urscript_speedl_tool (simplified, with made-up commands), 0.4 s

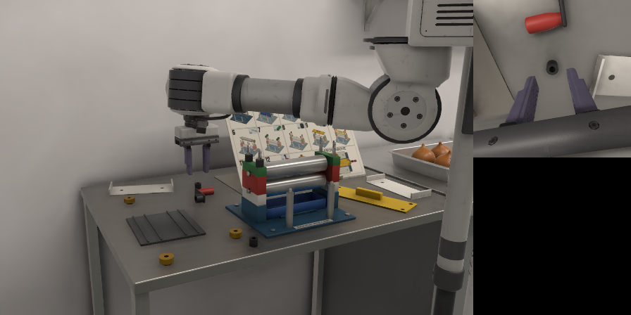R -107 343 1201, 0 100 0, -89 0 -45, 38. Base. Camera 400, 0 25 97, 100 0 0

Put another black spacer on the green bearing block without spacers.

speedl(in_tool([0.000, 0.000, 0.090, 0.00, 0.00, 0.00]), a=5)
rq_move(168)
set_base([0.000, 0.000, 0.000])
